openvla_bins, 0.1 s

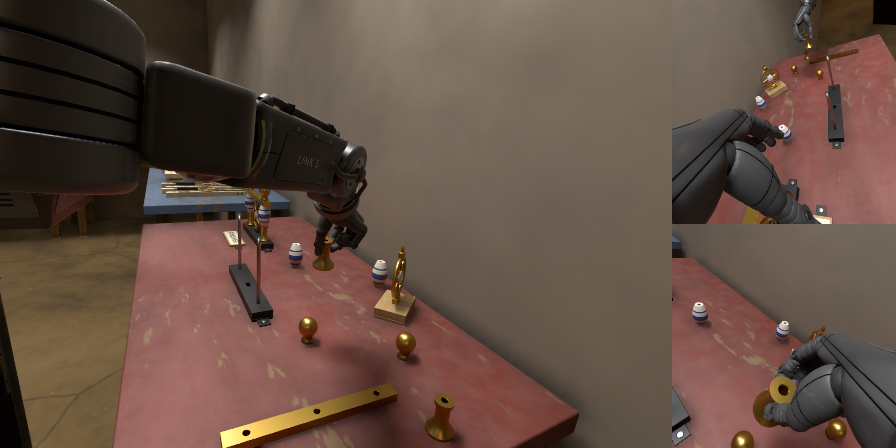R -18 40 587, -38 78 50, 65 -16 74, 13, tips 12 24 105, 19 50 102, 4 51 99, -9 34 55, -18 32 50. L -329 -195 1033, -22 98 0, -86 -19 48, 81, tips 13 10 103, 18 -89 104, 3 -90 105, -11 -90 102, -24 -88 86. Camera 386, 7 -96 -27

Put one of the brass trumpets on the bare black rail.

118 115 137 127 127 128 0 128 128 128 128 128 128 128 128 128 128 128 128 128 128 128 128 128 128 128 128 128 255 128 128 128 128 128 128 128 128 128 128 128 128 128 128 128
